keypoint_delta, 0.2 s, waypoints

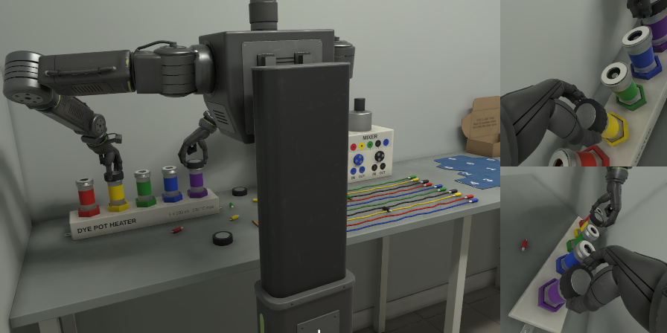R -201 349 1352, 0 100 0, -97 0 -26, 52, tips 13 7 105, 21 72 106, 6 72 106, -8 34 49, -18 33 44. L -445 351 1251, 0 100 0, -4 0 -100, 52, tips 13 -7 105, 20 -71 105, 5 -72 105, -8 -34 49, -18 -33 44. Base. Camera 528, -1 27 96, 100 4 0

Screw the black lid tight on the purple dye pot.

R499500499488499491514499510t502518498i499489500m500491499r500501498l500501499 L499500499494500516507500486t500480498i499509500m500510498r500499498l500499499 B500500500
